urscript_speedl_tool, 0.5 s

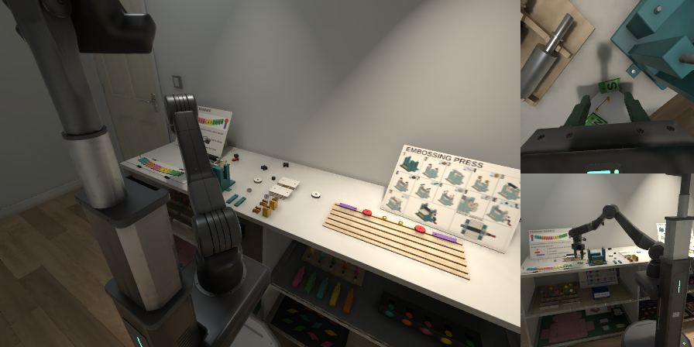R -351 594 1134, 0 100 0, 26 0 -97, 58. Base. Camera 654, 1 49 87, 100 -1 0

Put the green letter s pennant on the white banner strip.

speedl(in_tool([0.014, 0.016, 0.021, 0.00, 0.00, -0.30]), a=5)
rq_move(121)
set_base([0.000, 0.000, 0.000])
